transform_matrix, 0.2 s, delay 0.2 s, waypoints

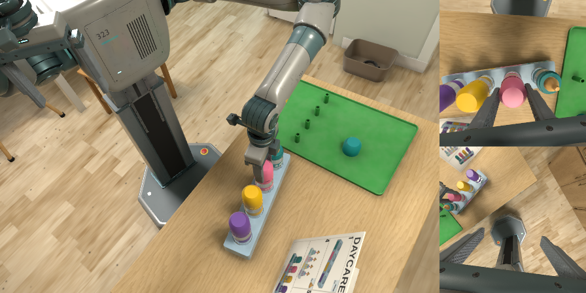R 339 -217 545, 0 0 -100, -50 -87 -1, 128. L 580 88 148, 0 0 -100, -43 90 1, 55. Base. Camera 946 -227 998, -51 26 -82, 63 76 -14
right matrix: 0.866 -0.501 0.002 0.339 -0.501 -0.866 0.005 -0.217 0.000 -0.005 -1.000 0.545; gripper: 0.128
left matrix: -0.904 -0.427 -0.004 0.580 -0.427 0.904 0.004 0.088 0.002 0.005 -1.000 0.148; gripper: 0.055
base: 0.000 0.000 0.000

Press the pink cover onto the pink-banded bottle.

right matrix: 0.871 -0.491 -0.001 0.338 -0.491 -0.871 -0.003 -0.217 0.001 0.003 -1.000 0.545
left matrix: -0.904 -0.427 0.000 0.580 -0.427 0.904 -0.005 0.088 0.003 -0.004 -1.000 0.128; gripper: 0.046
